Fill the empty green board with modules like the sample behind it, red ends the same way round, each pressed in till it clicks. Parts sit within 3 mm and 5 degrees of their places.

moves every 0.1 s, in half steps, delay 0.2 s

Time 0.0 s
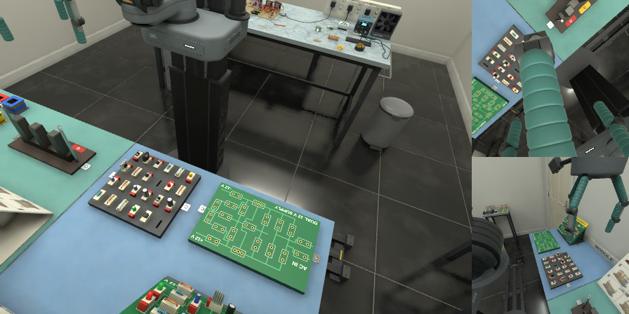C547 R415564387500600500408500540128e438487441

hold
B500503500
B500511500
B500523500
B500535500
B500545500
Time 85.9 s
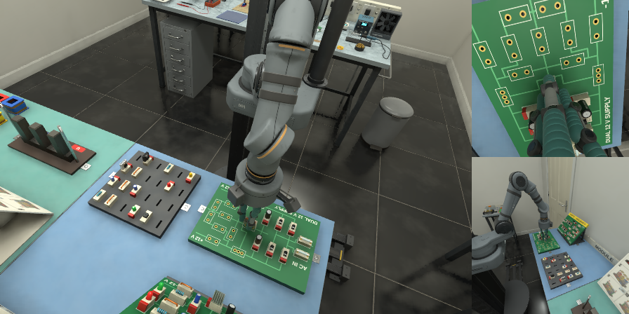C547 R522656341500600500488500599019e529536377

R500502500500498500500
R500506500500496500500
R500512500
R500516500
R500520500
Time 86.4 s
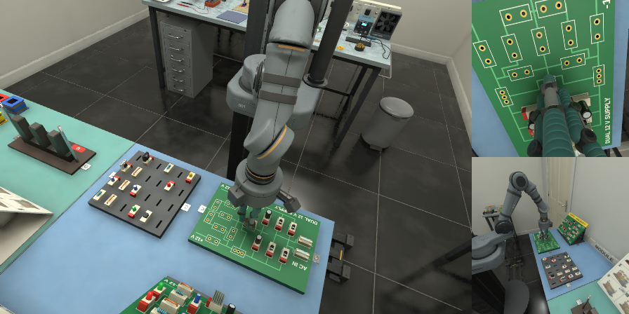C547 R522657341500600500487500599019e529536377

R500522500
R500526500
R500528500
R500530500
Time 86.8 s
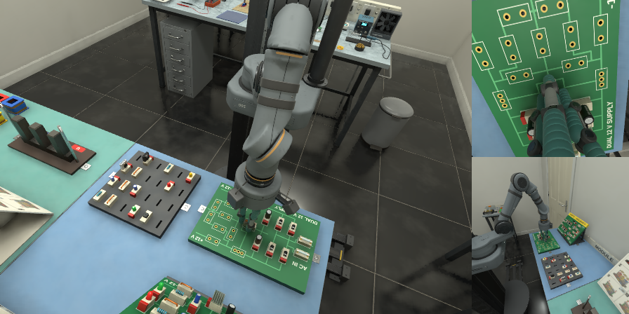C547 R522659341501600499487501599019e528537375

hold
R500512500
R500500500
R500498500
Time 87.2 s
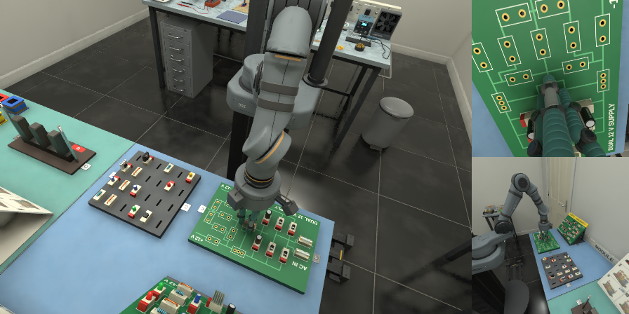C547 R522660341500600499487501599019e528538374

hold
hold
R500498500502500500510
R500498500502500500507
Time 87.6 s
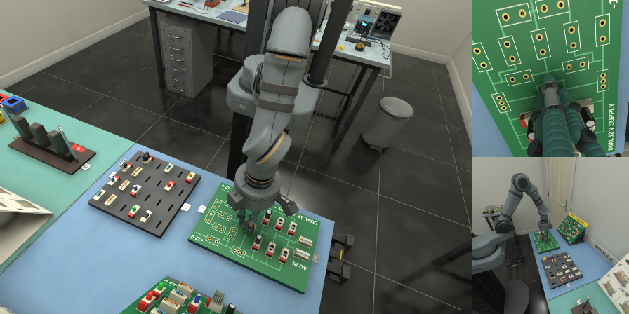C547 R522660341501600500487501599019e528538374

hold
hold
R500488500
R500468500500500502500
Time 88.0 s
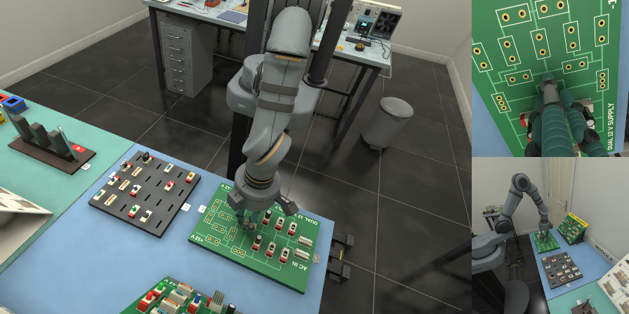C547 R522660341501600500487500599026e528538374

R486452507500502502500
R467448516500508500500
R437458529500516500500
R410474542500524500500
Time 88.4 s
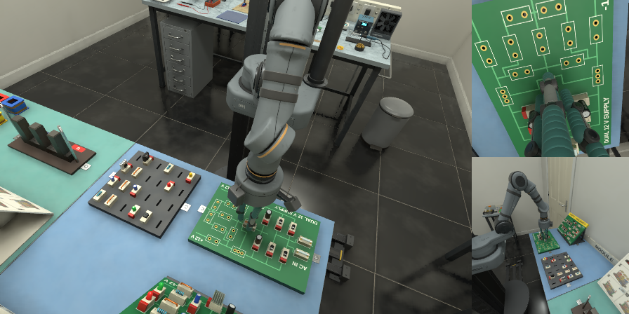C547 R521654342500600500487500599026e529535379

R392488551500536500500
R386496555502550500500
R384500556502566500500
R384502556502580500500
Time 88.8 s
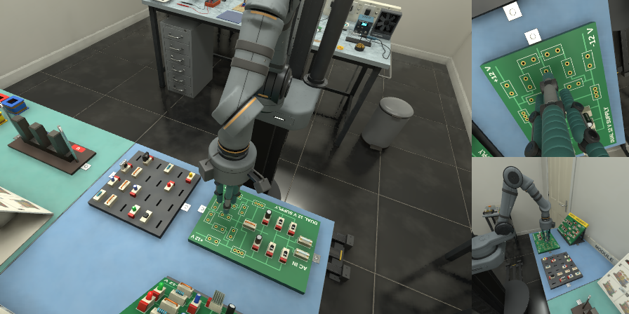C547 R503648350500600499505501600026e520531388

R384500556500590502500
R384500556500592502500
R384500556502588502500
R382500556502580502500
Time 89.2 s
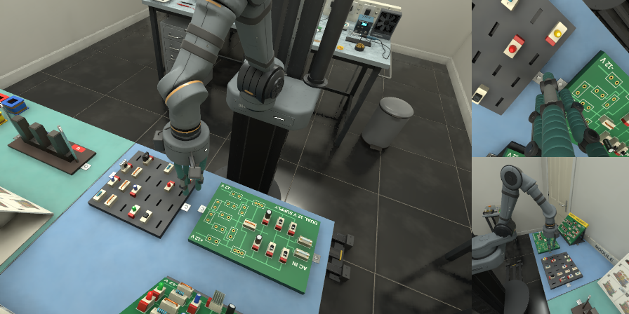C547 R479648362501600500558500581026e506531393

R384500556500568502500
R390500553500552502500
R400502549500536502500
R412504542500524502500
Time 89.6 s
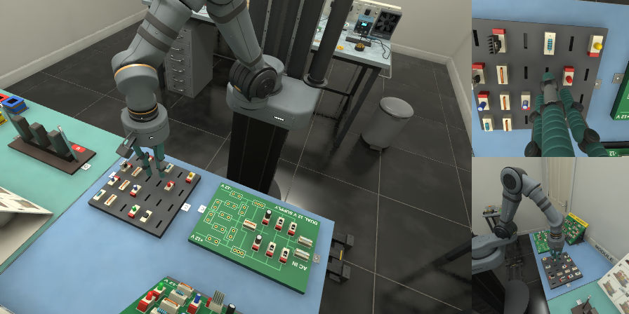C547 R454648374501600500594500534026e491534398

R429508533500514502500
R447512525500508502500
R467512514
R486506505
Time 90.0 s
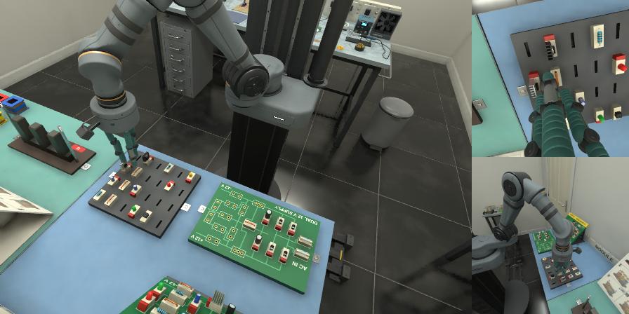C547 R435648384500600500599500514026e477538402

hold
R502500500500500500500
hold
hold
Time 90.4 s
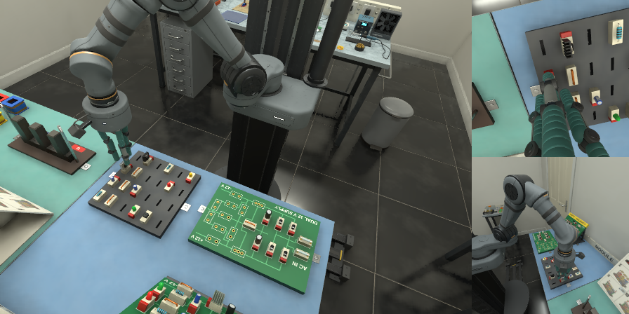C547 R431650386500600500599500513026e474539403

R502514502500502500500
R502530502
R502542502
R500544500
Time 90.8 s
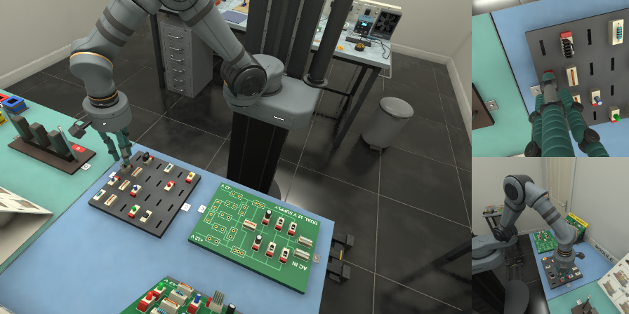C547 R431651386500600500599500512026e473540403

R500532500
R500518500
R500508500
hold
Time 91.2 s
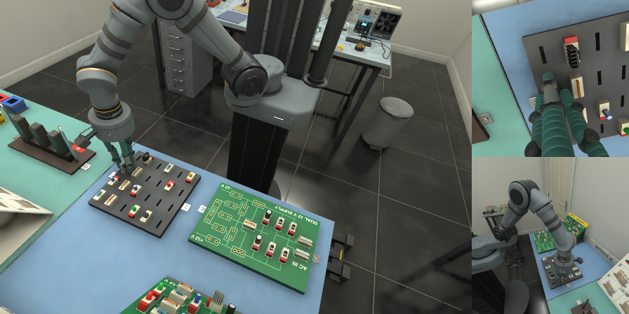C547 R431659386500600500599500512026e470544401

R500500500
R502500500500500500474
hold
R500500500
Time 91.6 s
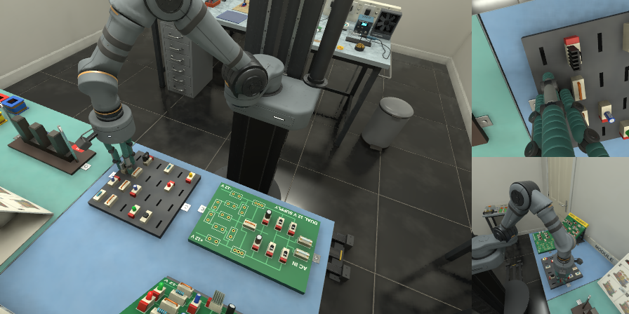C547 R431661386500600500599500512026e469544401

hold
hold
hold
hold
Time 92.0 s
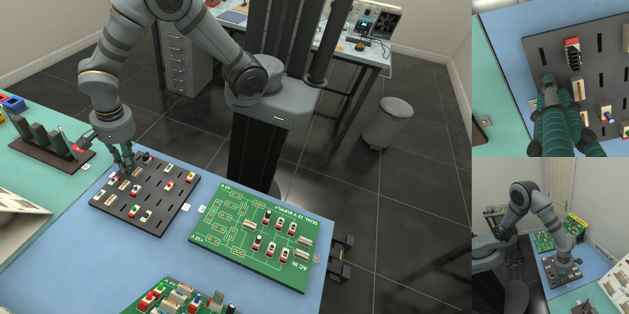C547 R431661386500600500599500512020e469544401

hold
hold
hold
R500480500
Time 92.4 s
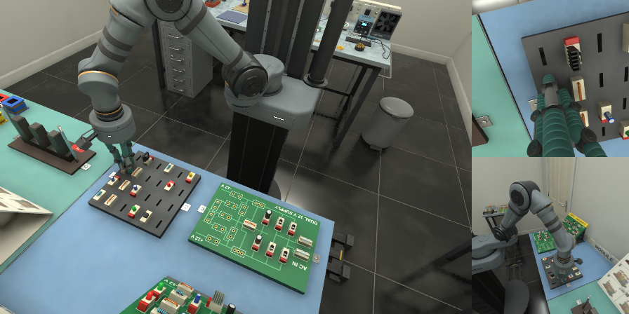C547 R431661386500600500599500512019e469544401

R500460500
R506444500
R516442497500496500500
R547448488502490500500
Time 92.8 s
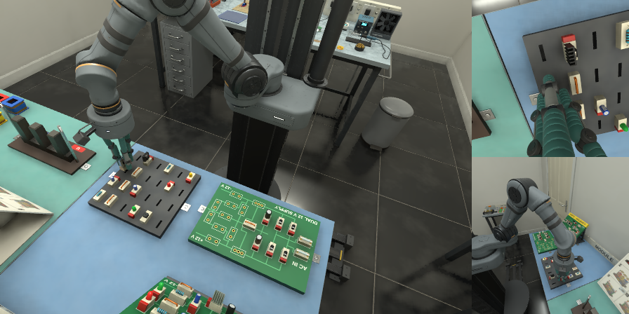C547 R431655386500600500599500512019e471542402

R583460476502484500500
R611478469502474500500
R623492468500462498500
R625500468500446498500
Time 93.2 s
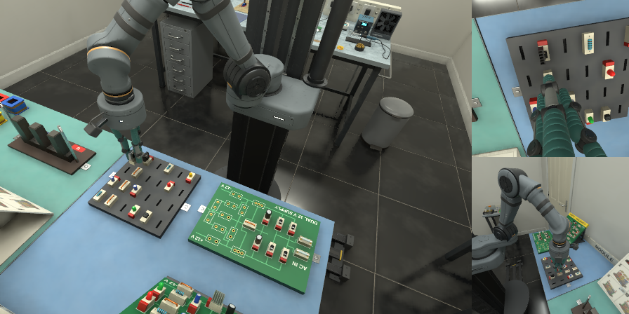C547 R444645383499600500598501521019e483535402

R627500466500434498500
R629500466502422498500
R629500466502414498500
R627500466500412498500
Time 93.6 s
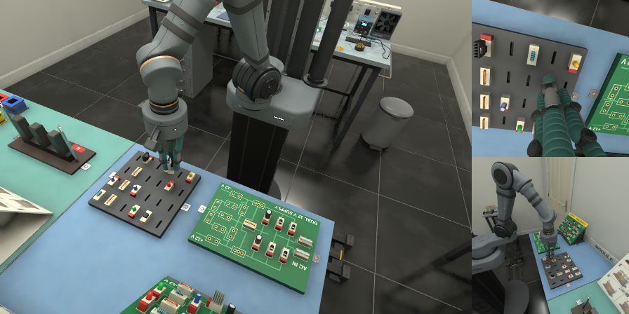C547 R471644375499600500580501559019e502529401

R627500466500414498500
R627500466500422498500
R627502466500434498500
R619508466500450496500
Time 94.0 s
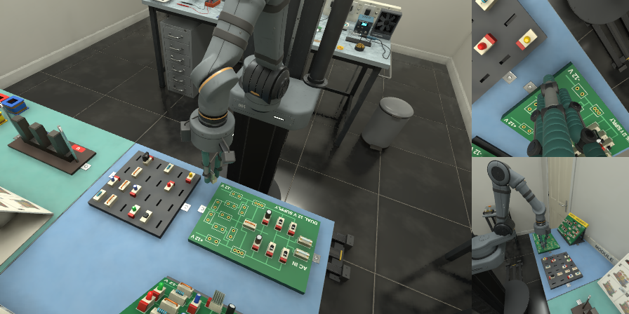C547 R498644368499600500528500596019e519527400

R609516471500464496500
R587530476500478498500
R563544483500486498500
R535546488498492498500
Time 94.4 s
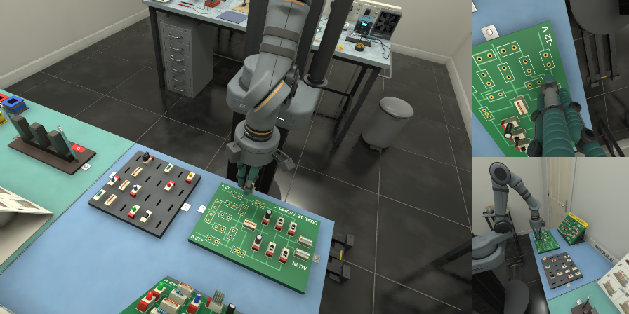C547 R522647361499600500494500600019e532527398

R516538493498496498500
R504522498
hold
hold
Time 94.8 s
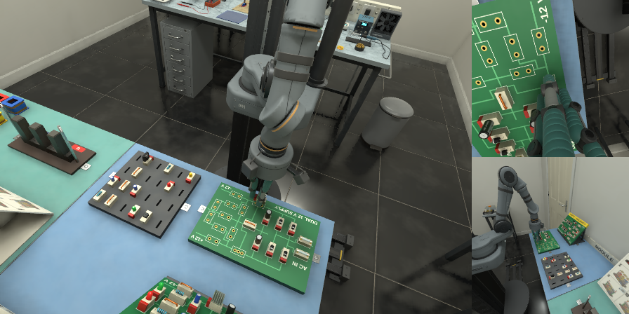C547 R529656359500600500488500599019e536530388

hold
hold
R500504500
R500508500500502500500
R500512500
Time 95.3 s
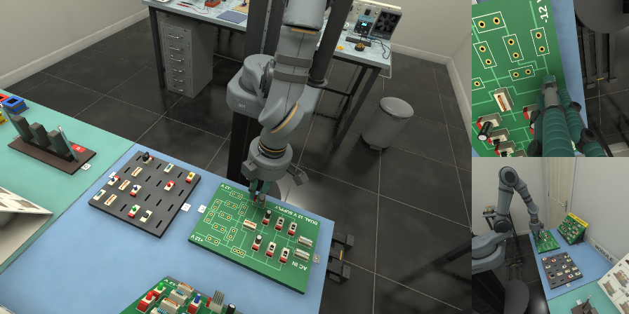C547 R529656359500600500488500599019e535531387

R500516500
R500518500
R500522500
R500524500
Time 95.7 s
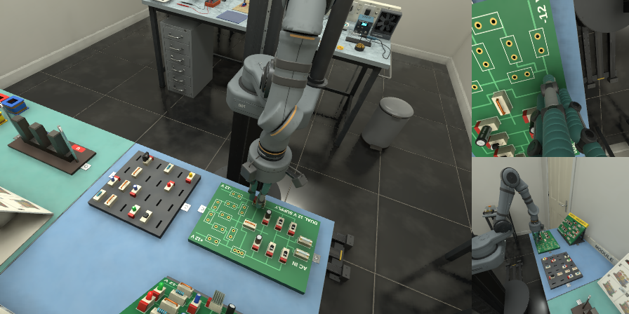C547 R529658359500600500489500599019e535532385

R500526500
R500522500
hold
R500512500
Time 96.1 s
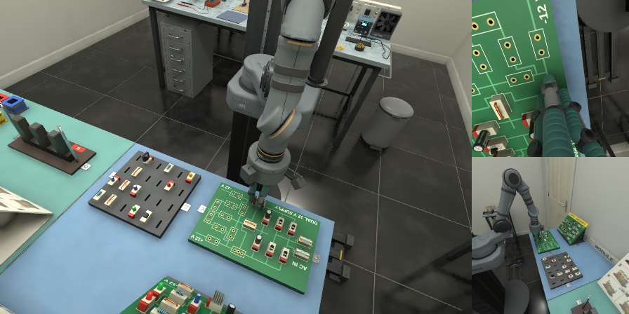C547 R529660359500600499489501599019e534533383

R500500500
R500498500
hold
hold
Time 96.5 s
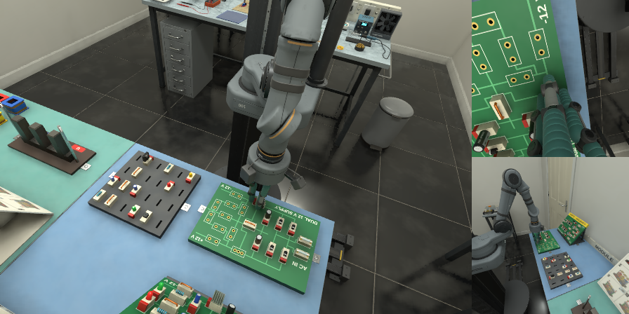C547 R529660359500600500489500599019e535533383

R500498500500500500510
R500498500500500500507
hold
hold
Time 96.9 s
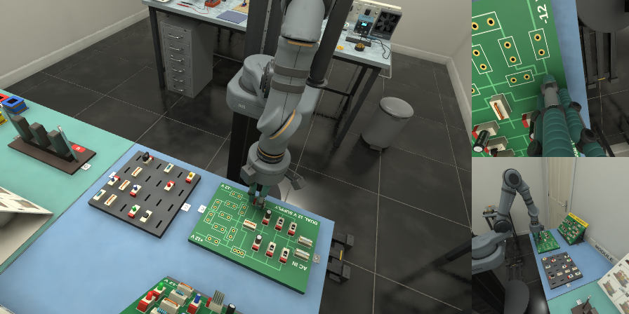C547 R529660359500600500489500599020e535533383

R500496500
R500480500
R498460500
R490450502
